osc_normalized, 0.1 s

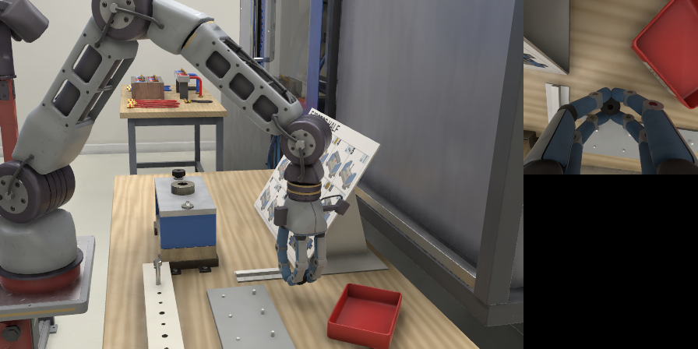R 792 -281 897, -1 1 -100, 19 -98 -1, 0, tips 20 -6 145, 18 7 146, -18 7 145, -18 -9 146. Base. Camera 504 -1166 1353, 23 93 -28, 97 -23 2

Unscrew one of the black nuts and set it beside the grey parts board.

[0.002, 0.003, -0.047, 0.000, 0.000, 0.000, 1.00, 0.000, 0.000, 0.000, 0.000, 0.000, 0.000, 0.000, 0.000, 0.000, 0.000, 0.000, 0.000, 0.000, 0.000, 0.000]
